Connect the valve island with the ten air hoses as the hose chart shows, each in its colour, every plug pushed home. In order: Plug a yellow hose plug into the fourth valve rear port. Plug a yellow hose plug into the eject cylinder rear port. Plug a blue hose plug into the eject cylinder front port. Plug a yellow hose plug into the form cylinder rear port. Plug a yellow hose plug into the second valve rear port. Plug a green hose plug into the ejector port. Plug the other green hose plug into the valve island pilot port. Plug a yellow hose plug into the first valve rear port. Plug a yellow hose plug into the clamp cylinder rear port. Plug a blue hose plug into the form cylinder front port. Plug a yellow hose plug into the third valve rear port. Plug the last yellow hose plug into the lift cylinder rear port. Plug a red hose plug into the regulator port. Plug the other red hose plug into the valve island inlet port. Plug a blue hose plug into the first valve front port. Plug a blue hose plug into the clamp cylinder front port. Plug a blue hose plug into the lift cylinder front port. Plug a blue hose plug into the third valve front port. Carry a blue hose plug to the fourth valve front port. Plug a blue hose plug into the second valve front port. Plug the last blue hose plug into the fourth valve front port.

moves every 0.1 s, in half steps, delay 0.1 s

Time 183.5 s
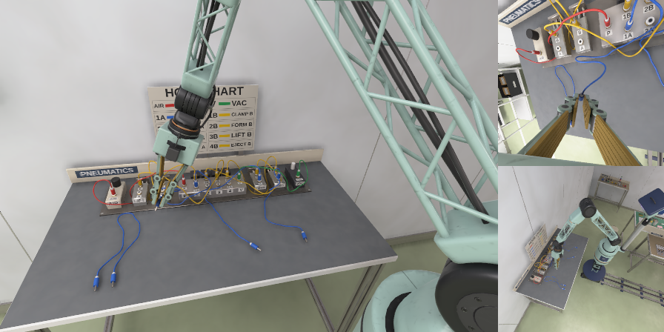C534 R436643414464593487593535493012e510464382

R482482551540500497500
R481486553540500497500
R481490555540498495500
R480496557541500493500
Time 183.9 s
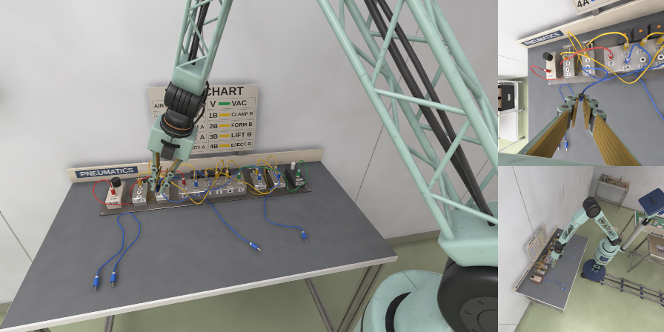C534 R433639425465593512594535505012e509460374

R478502557539500491500
R477510554540500489500
R485526548537500484500
R482534543537498482500
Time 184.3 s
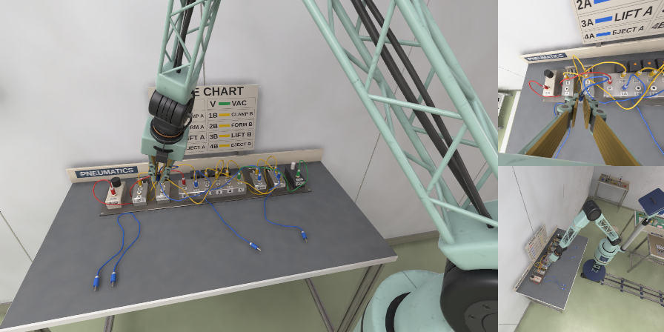C534 R429640437470588536595527515012e501463371

R486546532535498482500
R491550521531498481500
R494546509527498482500
R495536503520498486500
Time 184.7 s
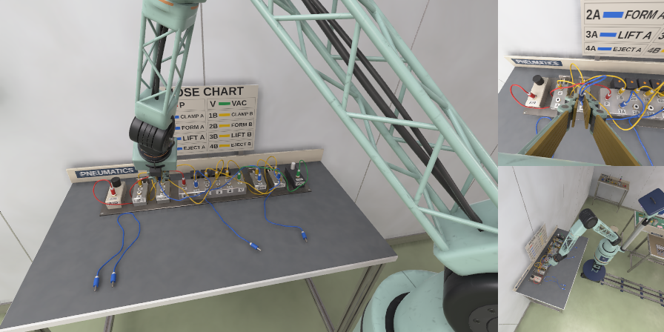C534 R426648445480581555597510522012e488474369

R496524499514500491500
R500516500
R498510500502500499500
R500506500
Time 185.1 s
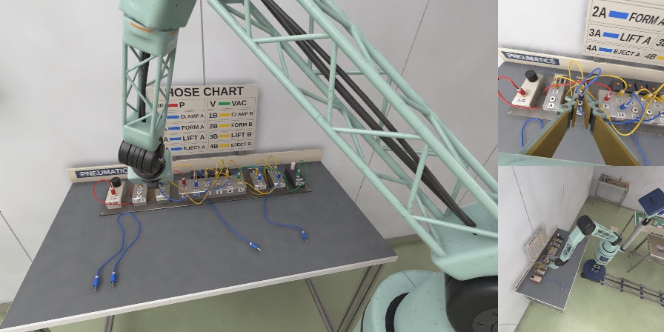C534 R426653445485576564597500523012e480481367

hold
hold
hold
R498508500
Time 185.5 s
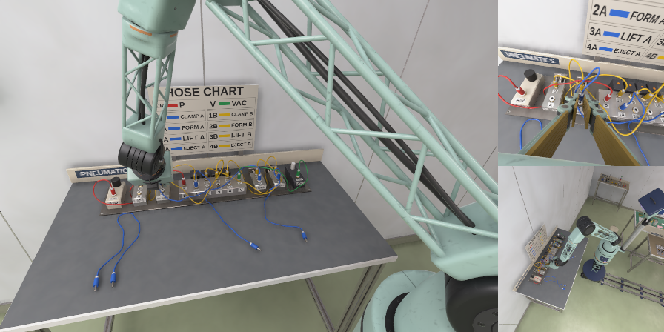C534 R426654445485576564597500523012e479482367

R498514500498500500500
R500518500
R502518500
R500512500
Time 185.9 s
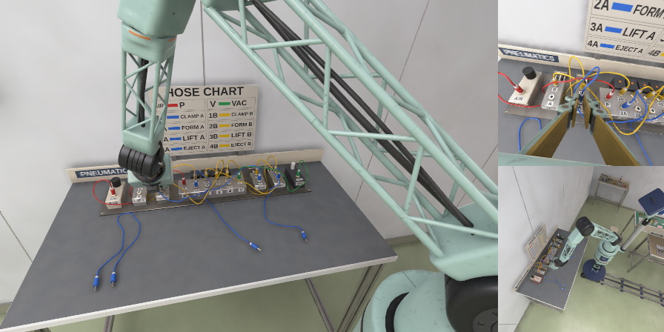C534 R426657445486576563597500523012e478484368

hold
hold
R500510500
R500518500
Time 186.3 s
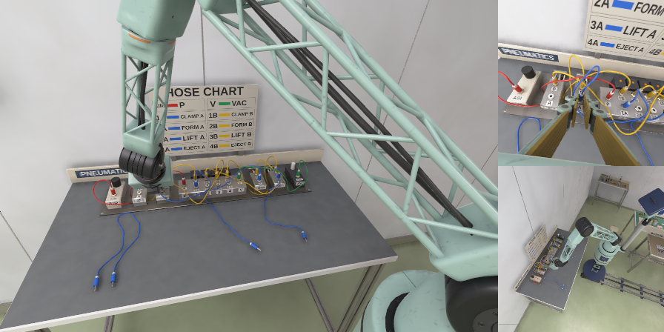C534 R426658445486576563597499523012e477485368

R500522500
R500520500
R500520500
R500512500
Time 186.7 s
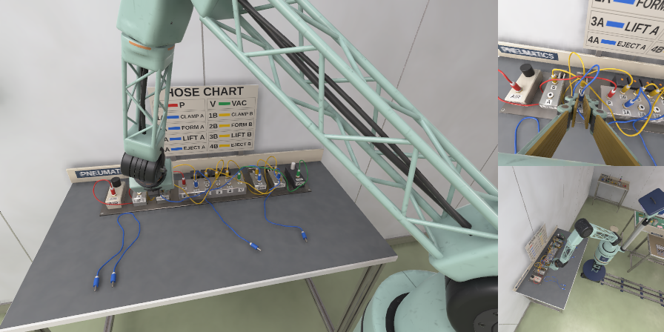C534 R426660445485575564597500523012e476487369

R500506500
R500500500
R500498500
hold
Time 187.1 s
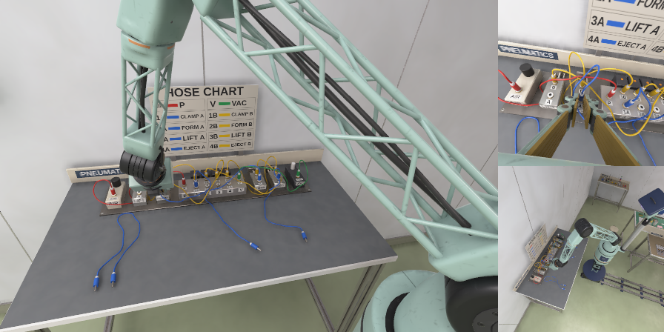C534 R426660445486576563597499523012e476487369

hold
R500498500500500498515
R500498500500500500509
hold
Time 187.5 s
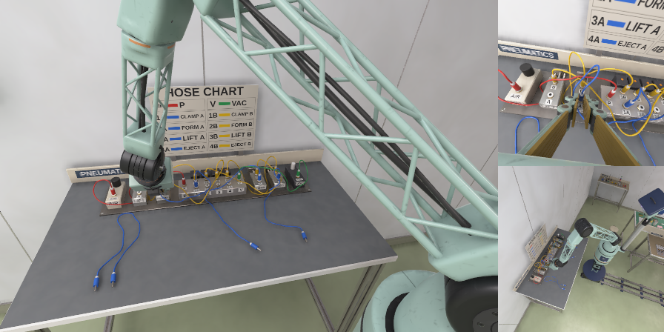C534 R426660445486576563597499523015e476486369

hold
R500494492
R503476478495500503500
R505458470488500509500
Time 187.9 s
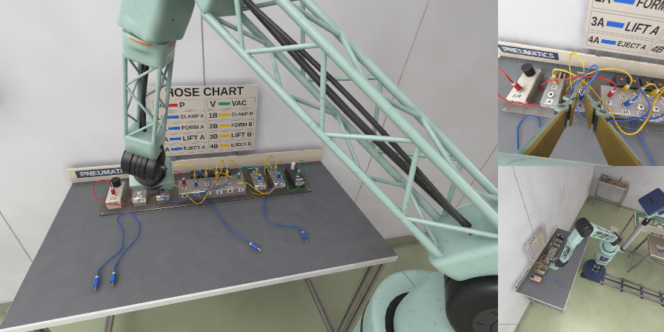C534 R426659444485576563597500523021e477486369

R507444471478500515500
R508436475469502519500
R505426481466502521500
R502422484464502522500
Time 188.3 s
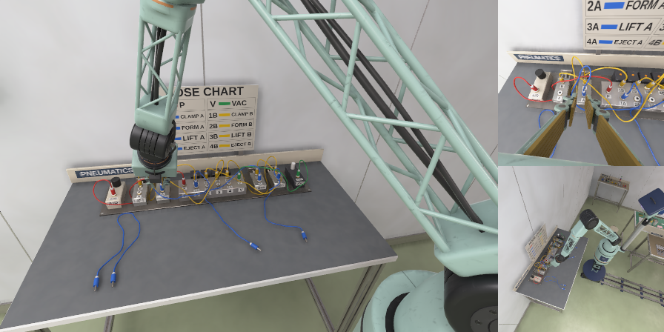C534 R427646438476583550597515520021e488472367

R498422481464502522500
R491436467462498520500
R480462446462494514500
R470490435459492509524
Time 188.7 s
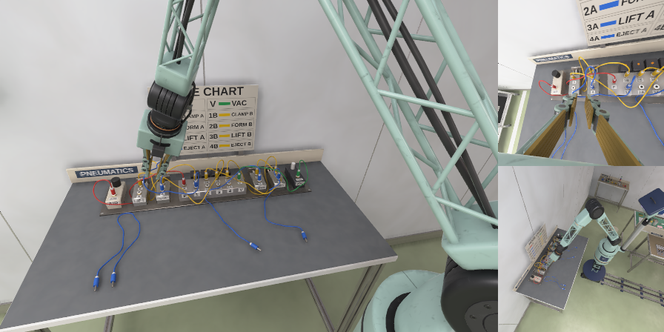C534 R426632431464589529593533514021e506458368

R467510431458492504500
R467522433458490503500
R466526434459490501500
R468526433459490499500
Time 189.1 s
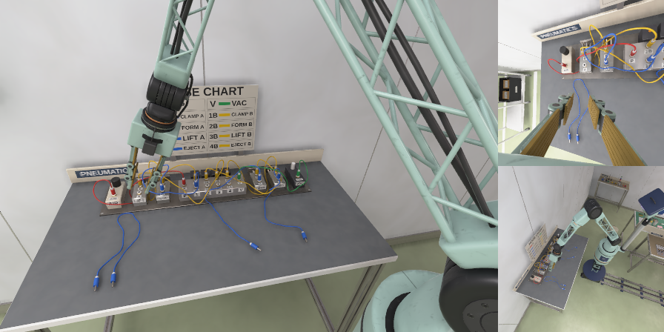C534 R420635416462592501592538508045e506460371

R468526433459488499500
R467528433458488496500
R467528433459486492500
R468528433461486491500
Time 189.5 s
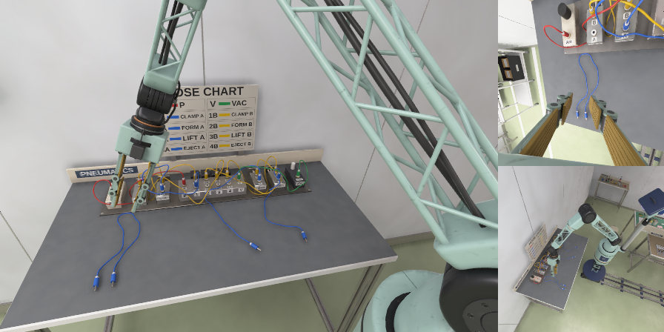C534 R413640401468591473594535505045e498469377

R469528431463484489500
R469528431466484488500
R467528431467482484500
R468530433469482482500
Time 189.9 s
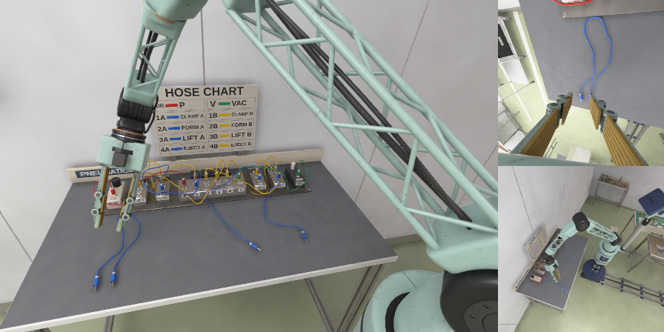C534 R406646386482584449596525508045e486485382

R470534435470480481500
R473542438472480479500
R477552447474482478500
R483556459478484478500
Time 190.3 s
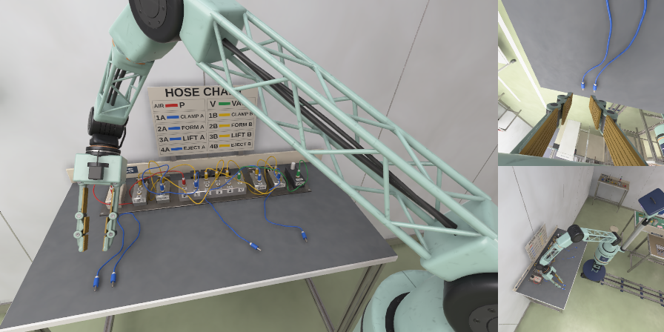C534 R401654372505574433597511519045e470507382

R489552477484488482500
R496538489489492487500
R499526496491496494500
R500514498495498497500
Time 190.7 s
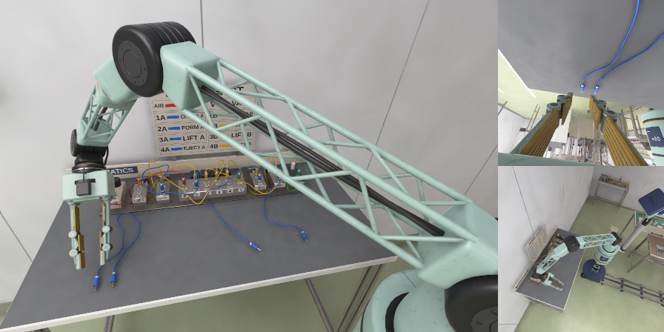C534 R399663368521566427596500528045e459531382

R500506498498500500500
hold
R500500500
hold
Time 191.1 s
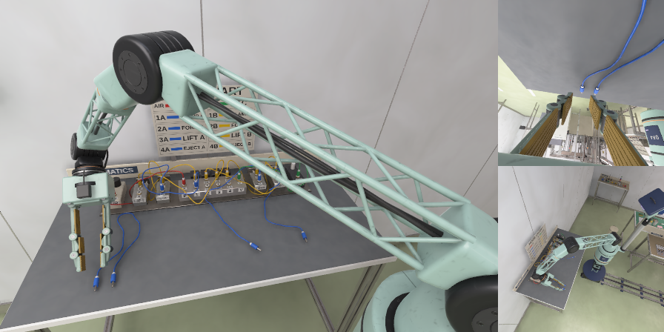C534 R399664368522564426596500528045e458535383

hold
R503516488500498500478
R505530477500494500500
R505536477
R503530486500496500500
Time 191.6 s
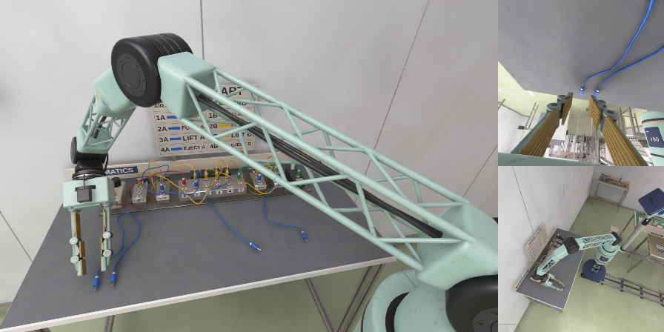C534 R400668365523564427595500530040e457536382

R501522496
R498514500
hold
hold
